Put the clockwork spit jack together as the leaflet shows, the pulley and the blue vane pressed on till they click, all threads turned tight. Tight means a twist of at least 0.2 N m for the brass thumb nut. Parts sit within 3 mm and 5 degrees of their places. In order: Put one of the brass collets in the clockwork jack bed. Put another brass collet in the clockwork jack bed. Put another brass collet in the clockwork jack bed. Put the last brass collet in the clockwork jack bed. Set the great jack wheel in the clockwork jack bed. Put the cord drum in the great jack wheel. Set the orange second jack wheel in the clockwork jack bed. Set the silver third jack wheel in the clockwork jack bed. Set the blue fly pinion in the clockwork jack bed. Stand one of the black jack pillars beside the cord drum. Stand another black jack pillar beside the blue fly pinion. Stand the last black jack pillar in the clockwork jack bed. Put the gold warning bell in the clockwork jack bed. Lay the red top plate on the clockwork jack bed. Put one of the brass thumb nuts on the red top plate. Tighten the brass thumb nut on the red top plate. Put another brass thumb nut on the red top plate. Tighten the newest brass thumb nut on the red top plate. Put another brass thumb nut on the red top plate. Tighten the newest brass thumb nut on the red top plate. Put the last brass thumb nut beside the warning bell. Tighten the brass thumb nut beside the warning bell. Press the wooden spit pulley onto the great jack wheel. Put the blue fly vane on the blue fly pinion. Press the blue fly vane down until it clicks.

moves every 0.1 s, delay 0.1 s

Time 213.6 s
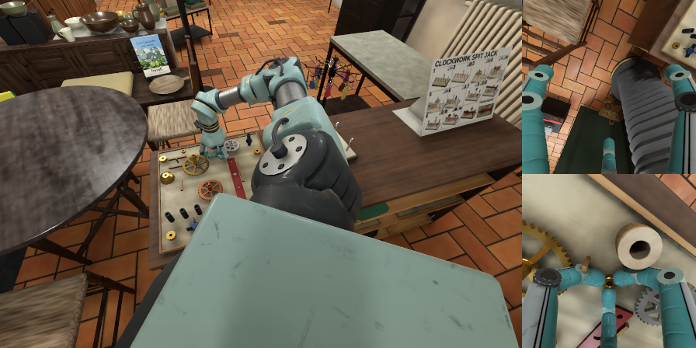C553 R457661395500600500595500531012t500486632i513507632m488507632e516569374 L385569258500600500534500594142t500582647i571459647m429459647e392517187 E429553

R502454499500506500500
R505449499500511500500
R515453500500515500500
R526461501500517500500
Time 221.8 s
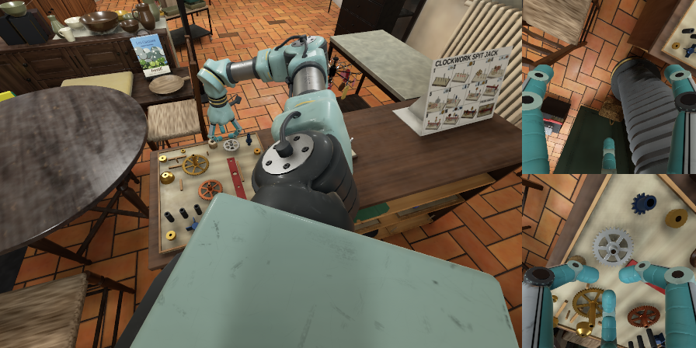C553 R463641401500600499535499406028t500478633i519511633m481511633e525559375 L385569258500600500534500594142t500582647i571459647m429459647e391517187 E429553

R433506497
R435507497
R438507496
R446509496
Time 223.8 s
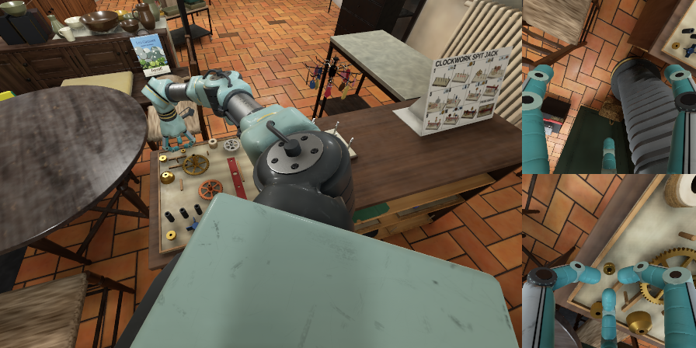C553 R421653401500600500536500407021t500481633i517510633m484509633e481573367 L385569258500600500534500594142t500582647i571459647m429459647e392517187 E429553

R501505498t500499500i499500500m501500500
R501505498t500503497i494496496m507496495
R501505498t500502500i498499500m501499500
R501505498t500504498i495497497m505497497
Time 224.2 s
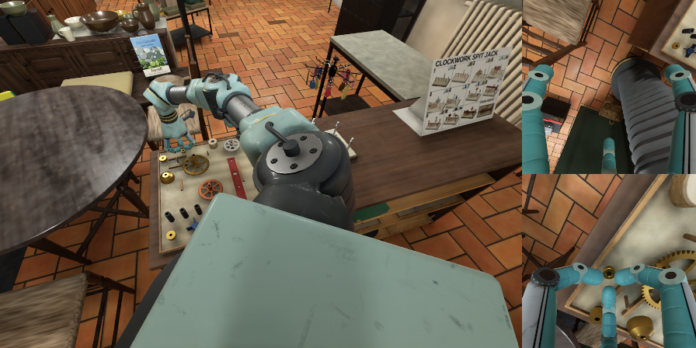C553 R421656401500600500537500407015t500484632i513508632m488507632e480575366 L385569258500600500534500594142t500582647i571459647m429459647e392517187 E429553

R501506498t500507496i491495494m509495494
R501507498t500500501i501501501m498501501
hold
R502502498i504503504
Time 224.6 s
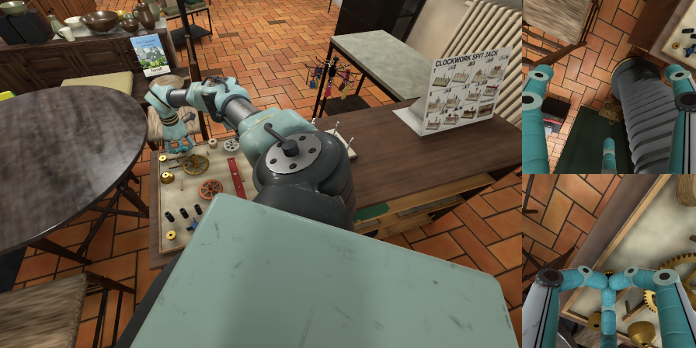C553 R421659401500600500537500407002t500490629i508504629m493503629e479576365 L385569258500600500534500594142t500582647i571459647m429459647e392517187 E429553

R505499498m497502502
R510499498t500498502i502501502
R514500499t500498502m498502502
R515500499t500498502
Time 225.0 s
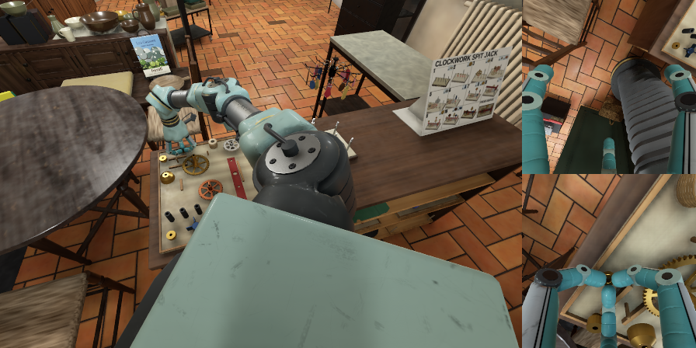C553 R422659401500600500537501407010t500487632i511507632m489506632e480577366 L385569258500600500534500594142t500582647i571459647m429459647e392517188 E429553

R515500499
R515500499t500498502
R515500499
R515501499t500498502m499501502
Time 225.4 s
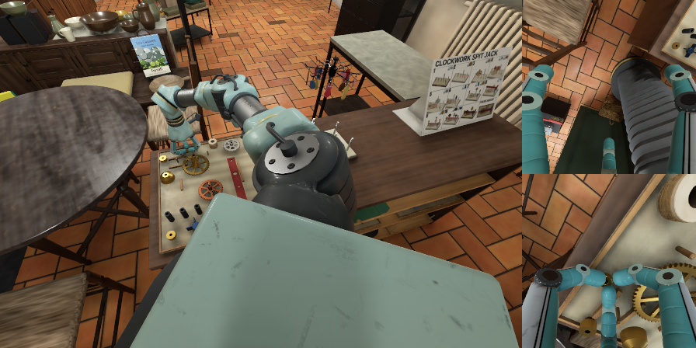C553 R426659401499600500536501407012t500487632i512507633m488507632e485576368 L385569258500600500534500594142t500582647i571459647m429459647e392517188 E429553

R515501499
R515501499t500498502
R515501499m500502502
R515501499
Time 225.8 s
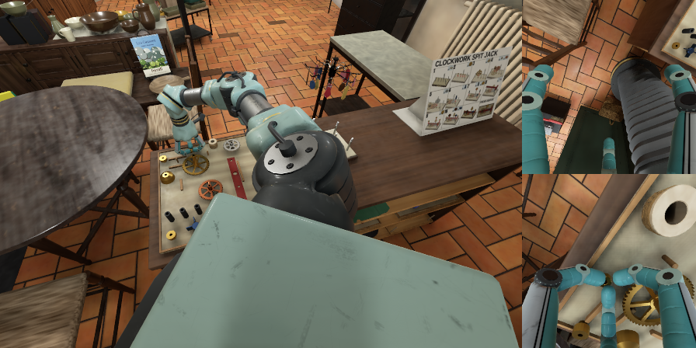C553 R431659401499600501537501407012t500486633i512507633m487507633e490575369 L385569258500600500534500594142t500582647i571459647m429459647e392517188 E429553

hold
R508501498
hold
hold
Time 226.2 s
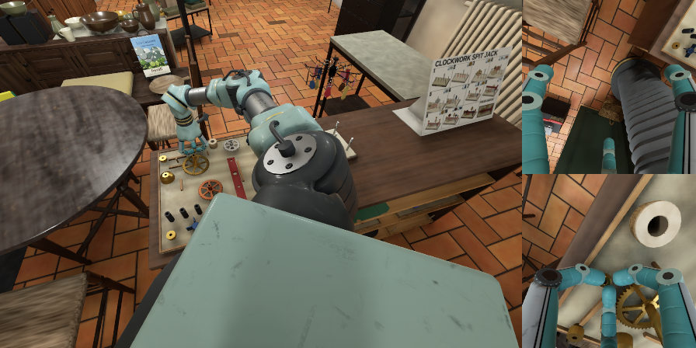C553 R434659401499600500537501407012t500486633i512507633m488507633e493575370 L385569258500600500534500594142t500582647i571459647m429459647e392517188 E429553

hold
hold
Rm499501501
hold
